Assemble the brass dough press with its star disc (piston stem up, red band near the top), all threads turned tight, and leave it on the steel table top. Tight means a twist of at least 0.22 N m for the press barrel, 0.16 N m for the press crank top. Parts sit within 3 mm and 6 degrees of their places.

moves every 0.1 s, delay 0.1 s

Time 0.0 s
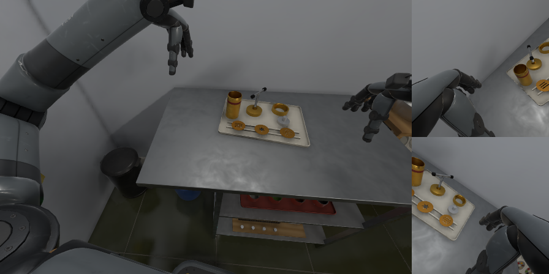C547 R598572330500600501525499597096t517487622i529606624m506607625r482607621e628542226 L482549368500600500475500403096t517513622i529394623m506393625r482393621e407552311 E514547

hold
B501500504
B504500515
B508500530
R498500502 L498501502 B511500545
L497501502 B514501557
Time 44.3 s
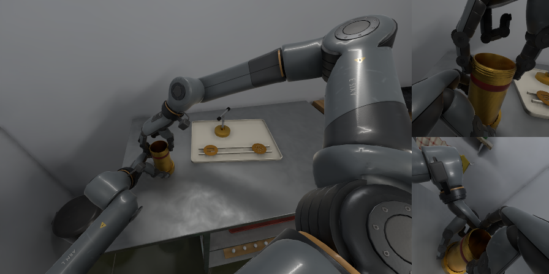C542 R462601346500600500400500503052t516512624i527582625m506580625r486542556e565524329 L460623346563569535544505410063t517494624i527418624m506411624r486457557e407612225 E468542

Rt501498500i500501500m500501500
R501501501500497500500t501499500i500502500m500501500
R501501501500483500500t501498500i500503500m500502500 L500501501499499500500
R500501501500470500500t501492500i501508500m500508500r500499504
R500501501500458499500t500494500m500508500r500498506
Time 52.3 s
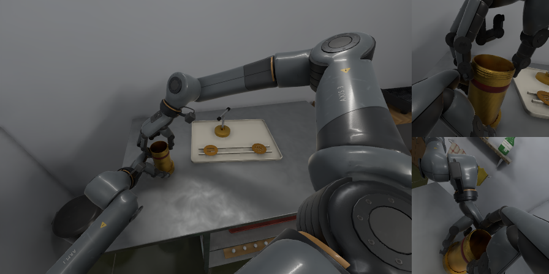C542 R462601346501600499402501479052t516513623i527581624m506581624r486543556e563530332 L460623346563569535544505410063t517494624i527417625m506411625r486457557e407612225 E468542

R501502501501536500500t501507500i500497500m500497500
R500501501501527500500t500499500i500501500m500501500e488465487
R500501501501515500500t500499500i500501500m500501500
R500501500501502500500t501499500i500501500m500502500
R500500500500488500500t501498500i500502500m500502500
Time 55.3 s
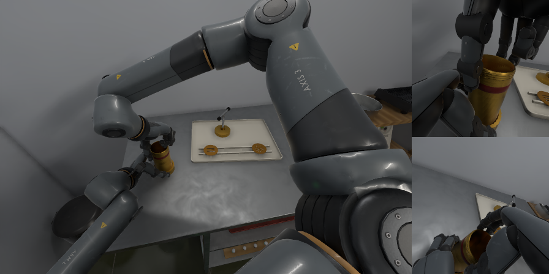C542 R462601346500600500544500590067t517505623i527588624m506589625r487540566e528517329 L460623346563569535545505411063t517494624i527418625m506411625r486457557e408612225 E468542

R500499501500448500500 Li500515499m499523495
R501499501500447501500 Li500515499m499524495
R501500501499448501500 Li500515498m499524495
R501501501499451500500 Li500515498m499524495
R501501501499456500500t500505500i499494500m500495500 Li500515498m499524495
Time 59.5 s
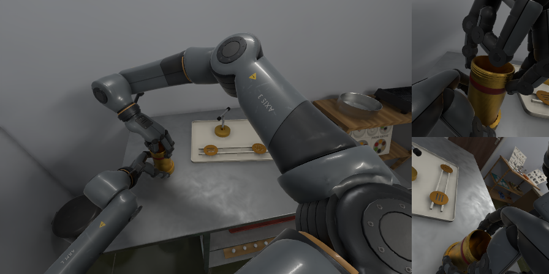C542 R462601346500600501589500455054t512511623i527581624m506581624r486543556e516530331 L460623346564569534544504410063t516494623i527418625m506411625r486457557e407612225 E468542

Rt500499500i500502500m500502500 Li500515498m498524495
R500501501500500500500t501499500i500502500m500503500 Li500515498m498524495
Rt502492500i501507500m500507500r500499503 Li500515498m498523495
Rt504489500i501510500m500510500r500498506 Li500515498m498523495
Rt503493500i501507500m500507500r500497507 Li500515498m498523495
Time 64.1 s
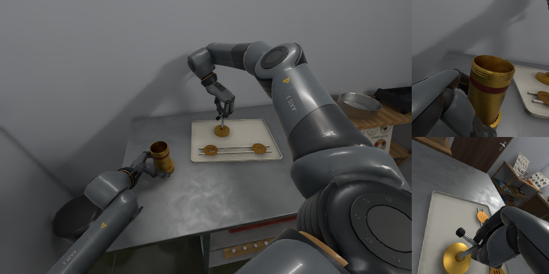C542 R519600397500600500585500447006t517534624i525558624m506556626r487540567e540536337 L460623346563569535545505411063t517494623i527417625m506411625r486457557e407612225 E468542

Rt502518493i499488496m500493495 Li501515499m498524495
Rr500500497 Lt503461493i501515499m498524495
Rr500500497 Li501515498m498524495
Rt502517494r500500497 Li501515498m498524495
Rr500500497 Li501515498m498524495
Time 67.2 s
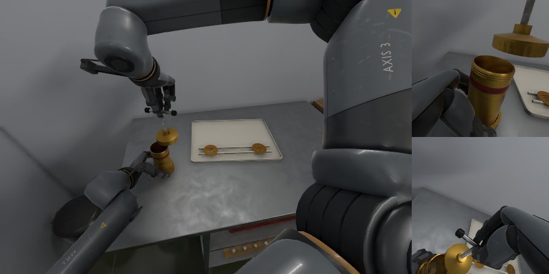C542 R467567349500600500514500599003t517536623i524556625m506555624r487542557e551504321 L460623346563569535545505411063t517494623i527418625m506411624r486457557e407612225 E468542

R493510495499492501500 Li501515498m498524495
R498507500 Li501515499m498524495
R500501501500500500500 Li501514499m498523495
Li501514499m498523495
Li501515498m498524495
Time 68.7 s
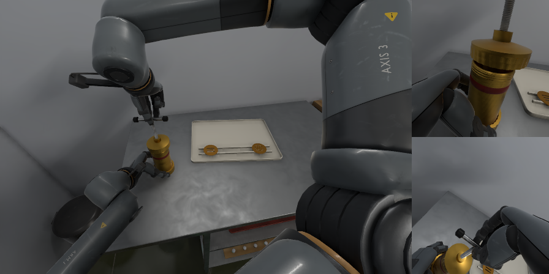C542 R462570345500600500496500600003t517536623i524556625m506555624r487542557e551505322 L460623346563569535545505411063t517494623i527418625m506411624r486457557e407612225 E468542

R497504501t503518494i499489496m500494498r500501499 Li502514499m497524495
R499502501 Li502514499m497524495
Li502515499m497524495
Li502515499m497524495
Li502515499m497524495
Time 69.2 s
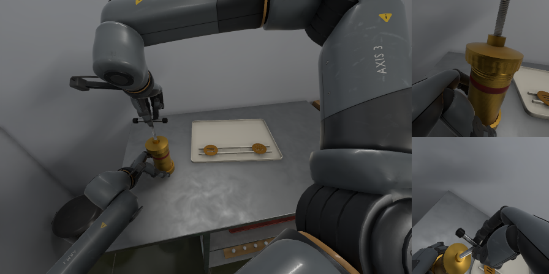C542 R461571346500600500496500600003t517536623i524556625m506556625r486543556e550505323 L460623346563569535545505411063t517494623i527418625m506411624r486457557e407612225 E468542

R500500500 Li502515498m497524495
R502501501 Li502515498m497524495
R503503501 Li502515498m497524495
R501504500 Li502514499m497524495
R500504499 Li502514499m497524495
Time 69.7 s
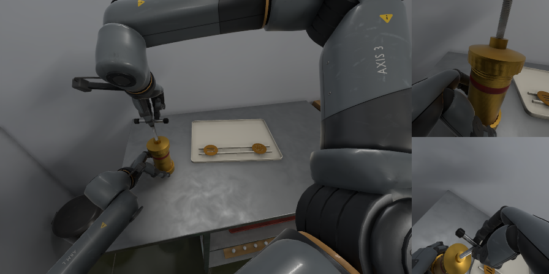C542 R462572346500600500496500600003t517536623i524556625m506556625r486543556e550506323 L460623346563569535545505411063t517494623i527418625m506411624r486457557e407612225 E468542

R501503498 Li502514499m497524495
Li502515499m497524495
R500501500 Li502515499m497524495
Li502515498m497524495
Li502515498m497524495
Li502515498m497524495
R500501500500507500500 Li502515499m497524495
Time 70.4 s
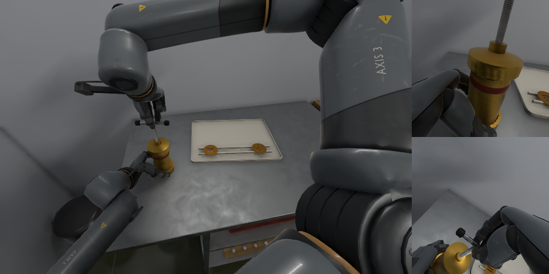C542 R462573346500600500496500600003t517536623i524556625m506556625r486543556e550506323 L460623346563569535545505411063t517494623i527418625m506411624r486457557e407612225 E468542

R500501500500517500500 Li502514499m497524495
R499501500500529500500e471493498 Li502514499m497524495
R499501500500539500500 Li502515499m497524495
R499502500500544500500 Li502515499m497524495
R499502500500546499500 Li502515499m497524495
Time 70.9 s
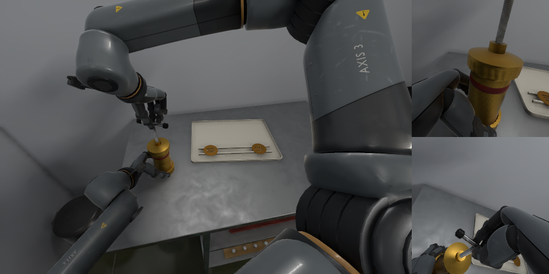C542 R462574346499600500536500593003t517536623i524556625m506556625r486543556e539504323 L460623346563569535545505411063t517494623i527417625m506411624r486457557e407612225 E468542

R500502500500547499500e463507498 Li502515498m497524495
R500503501500547499500t504515494i499490496e467503494 Li502515498m497524495
R500502501500547500500t502507498i500496499m500497499 Li502515498m497524495
R500502501500546500500t500499500i500501500m500501500 Li502515499m497524495
R500502501500540500500e485514504 Li502515499m497524495
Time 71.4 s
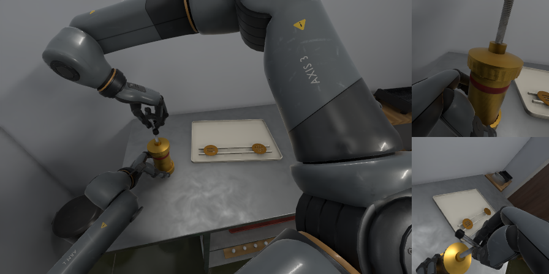C542 R462574345500600500594500533004t517536623i524555625m506556625r486543556e522507322 L460623346563569535545505411063t517494623i527417625m506411624r486457557e408612225 E468542

R500502502500530500500t500499500i500502500m500502500 Li502515499m497524495
R500501503500518500500t500499500i500503500m500502500 Li502515499m497524495
R501501506t501497500i500505500m500503499 Li502515498m497524495
R501501509t501490500i501511500m500510499r500498504 Li502515498m497524495
R501500511t501483499i501515500m500514499r500497506 Li502515498m497524495
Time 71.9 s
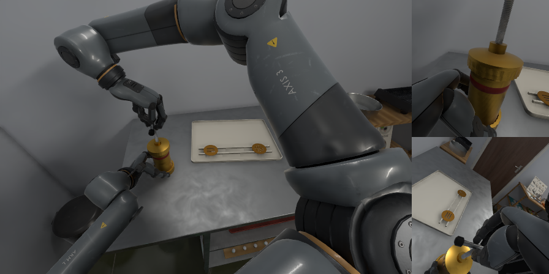C542 R462574347500600501599500487011t516532624i525559625m506560625r486543556e517512323 L460623346563569535545505411063t517494623i527418625m506411624r486457557e407612225 E468542

R501500511t501481500i502517500m500517500r500498507 Li502514499m497524495
R501500510t500482500i502517500m500517500r500499506 Li502514499m497524495
R503500508t500484500i502517500m500517500r500500505 Li502514499m497524495
R506500505t500484500i502518500m500517500 Li502515499m497524495
R510500504t500484500i502518500m500518500 Li502515499m497524495
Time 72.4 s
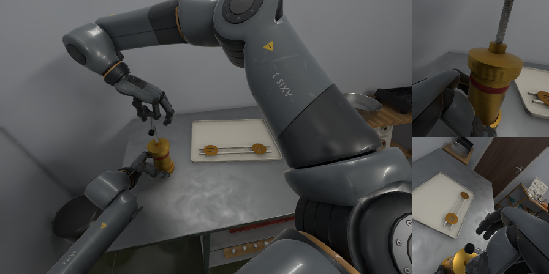C542 R463574352500600500599500487059t517508624i527583625m506583625r487540565e517513324 L460623346563569535545505411063t517494623i527417625m506411624r486457557e408612225 E468542

R512500503t500488500i501510500m500513500 Li502515499m497524495
R513500503i501506500 Li502515498m497524495
R515500502 Li502515498m497524495
R517500500 Li502515498m497524495
R518500497 Li502514499m497524495
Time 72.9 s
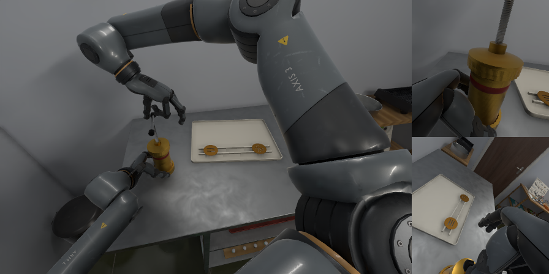C542 R470574353500600501599500487094t517491623i529601625m506601625r487540566e523512325 L460623346563569535545505411063t517494623i527418625m506411624r486457557e408612225 E468542

R519500493 Lt504461492i502514499m497524495
R519501490t500502501e519492498 Li502514499m497524495
R516501486e517492497 Li502515499m497524495
R513500482t499503501e515493497 Li502515499m497524495
R508500478 Li502515499m497524495
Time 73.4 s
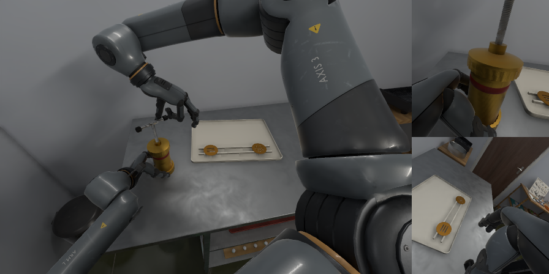C542 R479574349500600501599501487095t518490623i529601625m506602625r487540566e533508325 L460623346563569535545505411063t517494623i527417625m506411624r486457557e407612225 E468542

R503500476t498503501 Li502514499m497524495
R495500476499500500500 Li502514499m497524495
R487500478t497501500 Li502514499m497524495
R480500485t497499500 Li502515499m497524495
R475501493t497498499 Li502515499m497524495
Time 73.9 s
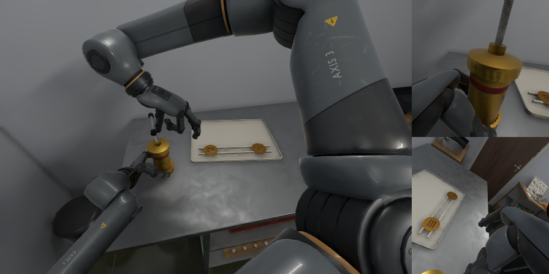C542 R479574337500600501599500487090t518495624i529601625m506602625r487540566e535506324 L460623346563569535545505411063t517494623i527417625m506411624r486457557e407612225 E468542

R474501503t497497499 Li502514499m497524495
R475501514t497496499 Li502515498m497524495
R483501523 Li502515498m497524495
R493501530t499495499e489506501 Li502515499m497524495
R505501531e499503502 Li502515499m497524495
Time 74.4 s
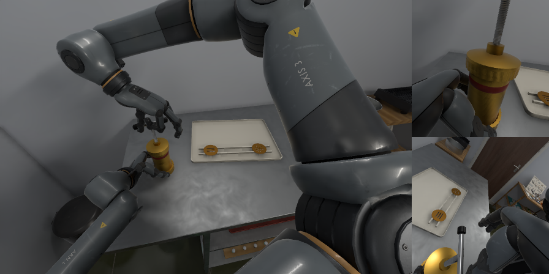C542 R467574340500600500599500487090t515495624i529601625m506602625r487540566e523509324 L460623346563569535545504411063t517493623i527417625m506411625r486457557e407612225 E468542

R516500528t502496499e509501503 Li502515499m497524495
R525500519 Li502515498m497524495
R531501509t503500500 Lt502461492i502516498m497524495
R531501496t503502501 Li502515498m497524495
R527500485 Li502515499m497524495
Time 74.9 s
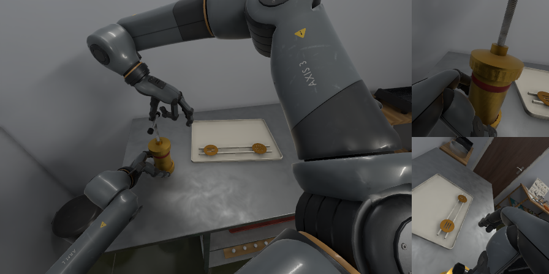C542 R476575352499600500599501487096t515487622i529601625m506602625r487540566e530509325 L460622346563569535545504411063t518493623i527417625m506411624r486457557e407612225 E468542

R518500475t502505502 Li502515499m497524495
R507500470 Li502515499m497524495
R494500470t500505502 Lt504461493i502515499m497524495
R483500473t499504501e485495496 Li502515499m497524495
R474501483t498503501 Li502515499m497524495
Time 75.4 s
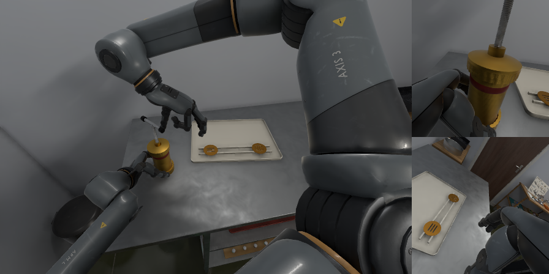C542 R483575339499600501599501487094t519491623i529601625m506602625r487540566e539506324 L460623346563569535545505411063t516493623i527417625m506411624r486457557e407612225 E468542

R468501494 Li502515499m497524495
R469501506t497500500 Li502515498m497524495
R474501517t497498499 Li502515498m497524495
R484501526t497496499 Li502515498m497524495
R495501530 Li502515499m497524495
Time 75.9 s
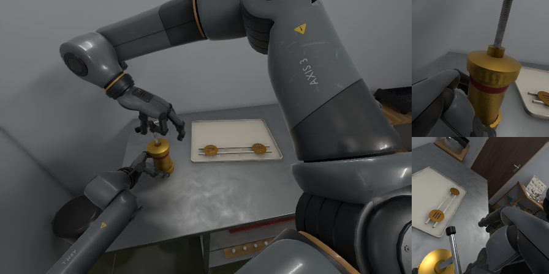C542 R469575338500600500599500487089t517496624i529601625m506602625r487540566e524508323 L460623346563569535545505411063t517493623i527417625m506411624r486457557e407612225 E468542

R504501528t500495499 Li502515499m497524495
R510500522t502499500m500499500 Li502515499m497524495
R511500514t502502501i500495500m500494500 Li502515499m497524495
R509500508t502500500i499490500m500489500 Li502515498m497524495
R502500502i499490499m500488500 Li502515498m497524495
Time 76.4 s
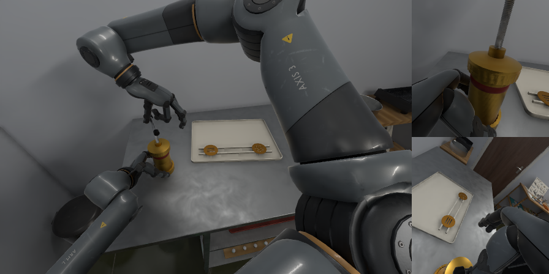C542 R470575350500600500599500487092t515491623i528600625m506600625r487540566e524511325 L460623346563569535545504411063t517493623i527417625m506411624r486457557e407612225 E468542

R493500497t502499500i499492499m500488500e493498497 Li502515498m497524495
R486499493i499490500m500488500 Li502515499m497524495
R482498490i499488500m500488500 Li502514499m497524495
R483499490i499488500m500493500 Li502515499m497524495
R487500493i500496500m500495500 Li502515499m497524495
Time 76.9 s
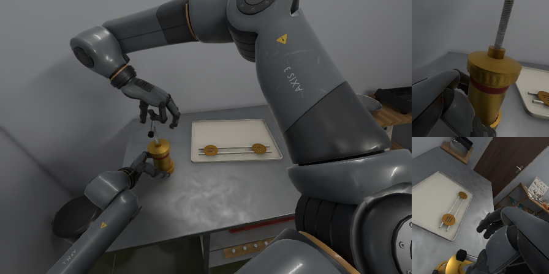C542 R466575349500600500599500487074t517491623i527583625m506581625r487540566e520511324 L460623346563569535545505411063t517493623i527417625m506411624r486457557e408612225 E468542

R492500496t500502501m500499500 Li502515499m497524495
Rt500508502i500498500m500496499 Li502515499m497524495
Rt500505501m500498500 Li502515498m497524495
Rt500508500 Li502515498m497524495
Rt500508499 Li502515498m497524495
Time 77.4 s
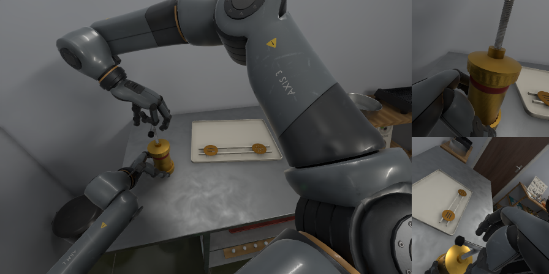C542 R462575346500600500599500487062t517497625i526576625m506575624r487540566e517512323 L460623346563569535545505411063t517493623i527417625m506411624r486457557e408612225 E468542

Rt500508499 Li502515499m497524495
Rt500509499 Li502515499m497524495
Rt500511500 Li502515499m497524495
Rt499512500 Li502515499m497524495
Rt500505500i500497499m500497499 Li502515499m497524495
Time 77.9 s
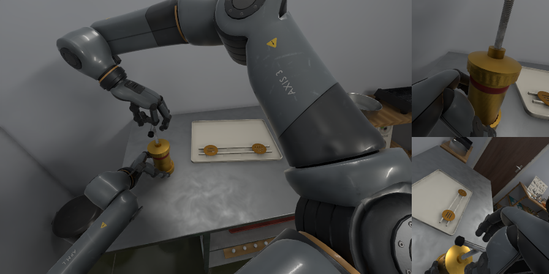C542 R462575346500600500599500487049t517509624i526575625m506575625r487540566e517512323 L460623346563569535545505411063t517493623i527417625m506411624r486457557e408612225 E468542

Ri500499500m500500499 Li502515498m497524495
R499498501500505500500t500503500m500501500 Li502515498m497524495
R498496502500513500500t500507499i500498500m500498500r500500499 Li502515498m497524495
R499497502500522500500t500503500i500501500m500501501r500500501e495504500 Li502515499m497524495
R501499500500531500500t500501500 Li502515499m497524495
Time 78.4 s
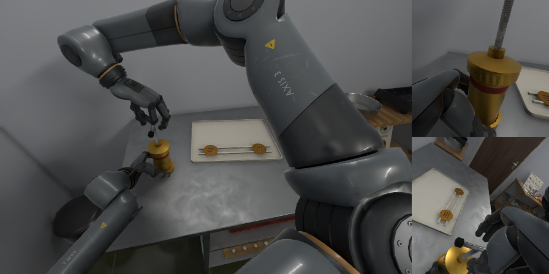C542 R462574347500600500598500478040t517518624i526574625m506574624r487540566e516513324 L460623346563569535545505411063t517493623i527417625m506411624r486457557e408612225 E468542

R501500499500540500500r500500501e504508506 Li502515499m497524495
R502501500500548500500 Li502515499m497524495
R502501499500553500500 Li502515498m497524495
R502501499500554500500e531500510 Li502515498m497524495
R501501498500555501500m500499499 Li502515498m497524495
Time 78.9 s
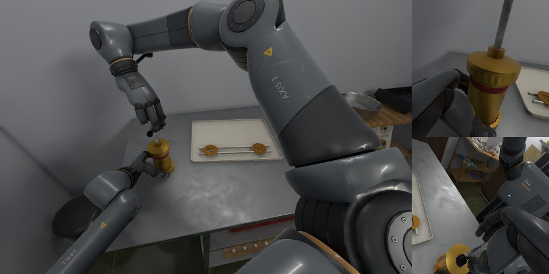C542 R463573346500600501554501416040t517519624i526575625m506576625r487540567e521516327 L460622346563569535545505411063t517493623i527417625m506411624r486457557e407612225 E468542

R500501498500555501500 Li502514499m497524495
R500501498499554501500e550498503 Li502515499m497524495
R500500499500554501500m500499500 Li502515499m497524495
R500500499500551501500e551497495 Li502515499m497524495
R499500499500546501500 Li502515499m497524495
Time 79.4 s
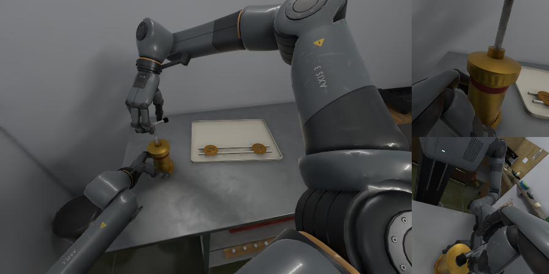C542 R463574345501600500456501410040t517519624i526575625m506575624r487540567e544514329 L460623346563569535545504411063t517494623i527417625m506411624r486457557e407612225 E468542

R499500499500539501500m500498500 Lt505461492i502515498m497524495
R499500500501533501500e529500492 Li502515498m497524495
R499500500501525501500 Li502515498m497524495
R499500501500519501500t504502500m500497499 Li502515499m497524495
R499500501500512501500t505503500m500496499 Li502515499m497525495
